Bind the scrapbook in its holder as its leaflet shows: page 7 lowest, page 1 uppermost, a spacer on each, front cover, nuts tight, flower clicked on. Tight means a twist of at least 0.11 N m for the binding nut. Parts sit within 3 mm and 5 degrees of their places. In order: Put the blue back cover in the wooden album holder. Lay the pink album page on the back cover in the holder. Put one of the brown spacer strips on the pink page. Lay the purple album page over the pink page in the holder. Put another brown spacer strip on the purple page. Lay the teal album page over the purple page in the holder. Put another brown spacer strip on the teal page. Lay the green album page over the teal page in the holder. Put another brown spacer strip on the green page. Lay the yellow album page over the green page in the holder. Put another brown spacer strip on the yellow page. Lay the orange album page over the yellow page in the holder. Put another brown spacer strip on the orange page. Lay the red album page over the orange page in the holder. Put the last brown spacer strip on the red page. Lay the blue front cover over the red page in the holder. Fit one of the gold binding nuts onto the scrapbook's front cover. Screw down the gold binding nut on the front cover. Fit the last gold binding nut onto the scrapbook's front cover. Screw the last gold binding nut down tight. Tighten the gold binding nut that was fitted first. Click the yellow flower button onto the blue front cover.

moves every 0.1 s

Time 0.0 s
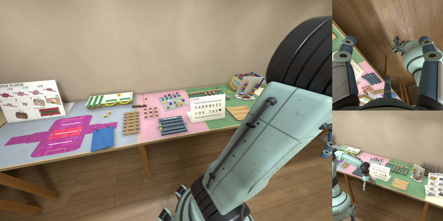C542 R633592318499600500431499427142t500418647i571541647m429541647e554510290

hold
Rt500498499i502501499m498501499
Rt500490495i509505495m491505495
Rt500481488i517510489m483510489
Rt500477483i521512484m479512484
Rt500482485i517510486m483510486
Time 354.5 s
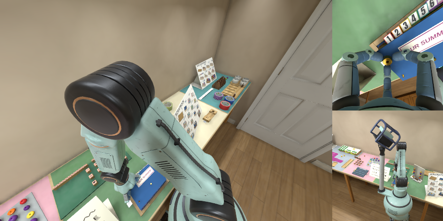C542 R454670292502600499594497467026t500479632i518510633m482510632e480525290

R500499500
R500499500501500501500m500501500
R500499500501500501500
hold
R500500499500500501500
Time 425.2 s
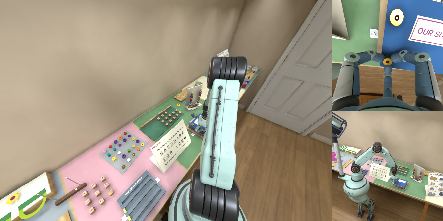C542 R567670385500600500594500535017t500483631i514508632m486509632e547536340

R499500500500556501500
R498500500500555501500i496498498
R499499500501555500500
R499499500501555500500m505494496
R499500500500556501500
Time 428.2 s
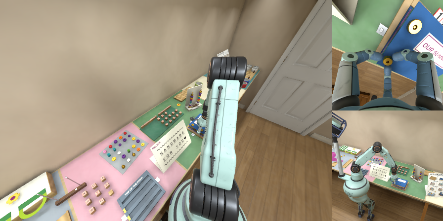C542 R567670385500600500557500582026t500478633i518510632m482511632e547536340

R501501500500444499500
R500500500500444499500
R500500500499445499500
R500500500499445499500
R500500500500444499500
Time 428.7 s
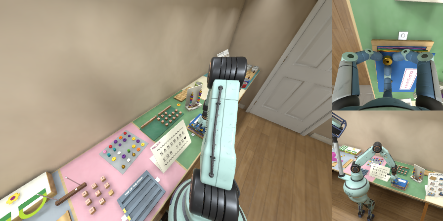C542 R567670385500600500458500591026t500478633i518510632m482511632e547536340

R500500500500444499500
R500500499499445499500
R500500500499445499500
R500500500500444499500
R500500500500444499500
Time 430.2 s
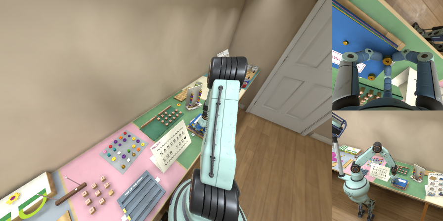C542 R567670384500600501439501421026t500478633i518510632m482511632e547536340

R500500500500503500500
R500500500500505500500t500505500m504497500
R500500500500509500500t500501500i497498500m504498500
R500500500500527500500t500501499i498499499m502499499
R500500500500545501500t500503497i495498496m504497496
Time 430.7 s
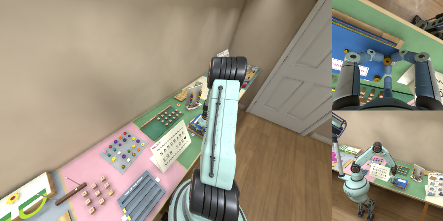C542 R567670384501600500424501435018t500482633i515508633m486509633e547536340

R500500500500553501500t500504497i494497496m505496496
R500500500500555501500t500505497m505495496
R500500500501556500500
R500499500501556500500t500504498
R500499500500555501500
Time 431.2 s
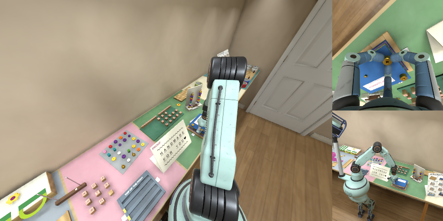C542 R567671384501600501409501541016t500483632i514508632m486509632e547536340

R500500500500555501500
R500500500501556501500
R500499500501555501500
R500499500500555501500
R500500500500556501500
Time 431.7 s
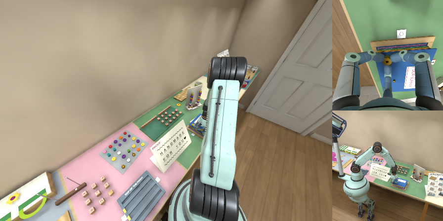C542 R567671384500600500489500599016t500483632i514508632m486509632e547536340

R500500499501555501500
R500499499501556501500
R500499499500556501500
R500500499500555501500
R499500500501555501500
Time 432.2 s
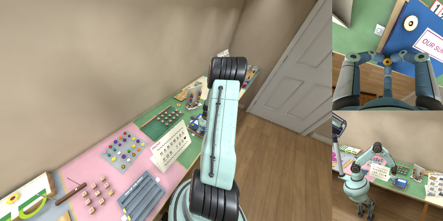C542 R567671384500600500580500560016t500484632i514508632m486509632e547536340

R499499499501556500500
R500499499500555500500
R499500500500555501500
R499499500501555501500
R499499499501556501500
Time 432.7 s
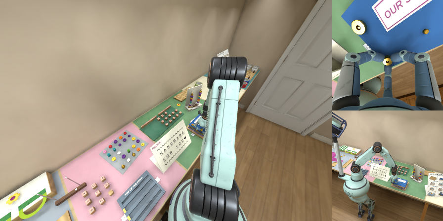C542 R567671385500600501592500462016t500484632i514508632m486509632e547536340

R499500499500555501500
R499499500500555501500
R499499500500556500500
R499499500500556500500
R499500500500555500500
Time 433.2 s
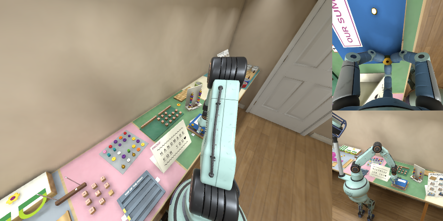C542 R567671384500600500524500403016t500483632i514508632m487509632e547536340

R500500500501552501500i494497496m504494496
R500499500501533500500
R500499500500512500500
hold
hold
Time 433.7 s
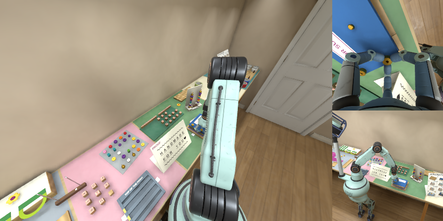C542 R567671384500600500474500403016t500483632i514507632m486508632e547536340

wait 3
R499498500
hold
R500499500
hold
hold
R500499500500497500500t500502499i497499499m503497498
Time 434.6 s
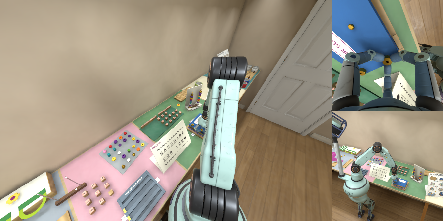C542 R567670384500600500475500403016t500483632i513507632m486508632e547536340

R500499500500491500500t500499500i499500500m501500500
R500499501500474499500t500498500i502501500m498501500
R499499501500455499500t500496499i504502499m496502499
R499500500499447499500i503501499m497502499
R500500500499445499500t500498500
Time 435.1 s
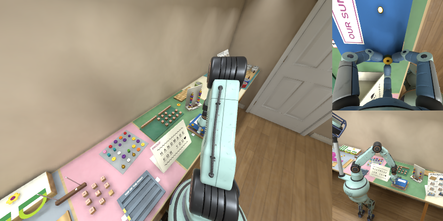C542 R567670384501600500543500410025t500479632i517510632m482510632e547536340

R500500500500444500500i501500500
R500500500500445500500i501501501m499501501
R500500499500445499500i501501501
R500500500499444499500
R500500500499445499500
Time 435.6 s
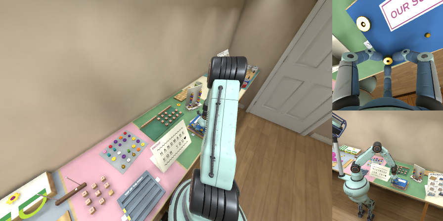C542 R567670385501600500600499491027t500478632i518510632m482511633e547536340

R500500500500445500500
R500500500500445500500
R501500500499444499500i501500500
R500500500499444499500
R500500500500445499500
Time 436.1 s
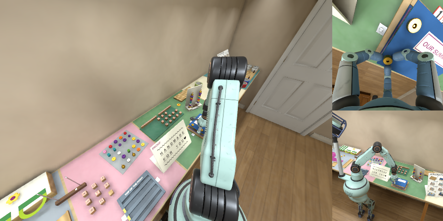C542 R567670384500600500559500581027t500478632i519510632m482511633e547536340

R500500500500445499500
R500500500499444499500
R500500500499444500500
R500500500499444500500
R500500500500444499500
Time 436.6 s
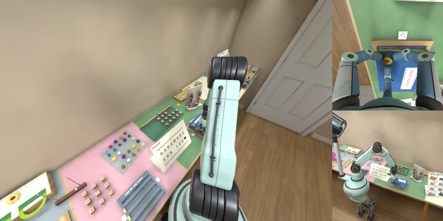C542 R567670384500600500460500592027t500478632i519510632m482511633e547536340

R500500500500444499500
R500500500500445499500
R500500500500445499500
R500500500499444499500
R500500500499444499500
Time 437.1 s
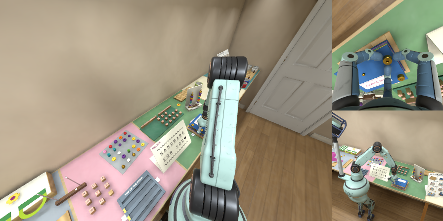C542 R567670384500600500401500512027t500478632i519510632m482511633e547536340

R500500500500444499500
R500500500500445499500
R500500500500444499500
R500500500499449499500
R500500500499468500500
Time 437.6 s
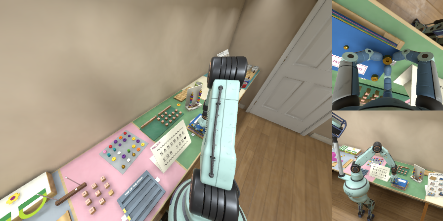C542 R567670384501600500434500425027t500478632i519510632m482511633e547536340

R500500500500489500500
R500500500
hold
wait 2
R500501500
hold
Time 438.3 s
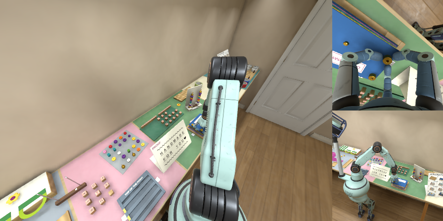C542 R567670384501600500437501422027t500478632i519510632m482511633e547536340

hold
hold
Rt500505500i496498500m504497500
R500500500500502500500
R500500500500504500500t500504500i496498500m504497500
R500500500500510500500t500499500m502499500
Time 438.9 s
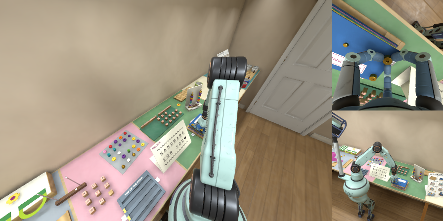C542 R567670384501600500435501424019t500483633i516509633m485508633e547536340

R500500500500529501500t500501499i498499498m503499498
R500500500500548501500t500503497i495498496m505497496
R500500500501557501500t500504497i495497496m505497496
R500500500501558500500t500504498m505496496
R500500500500559501500i495498498m505496497
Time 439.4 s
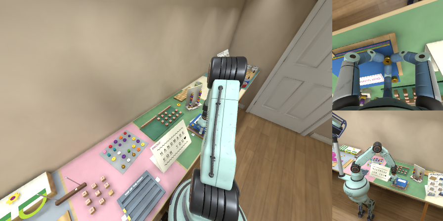C542 R567671384501600501400501508017t500483631i514508631m486509632e547536340

R500499500500560501500
R500499500500559501500
R500500500500560501500i496498498m505495497
R500500500501560501500
R500500499501559501500
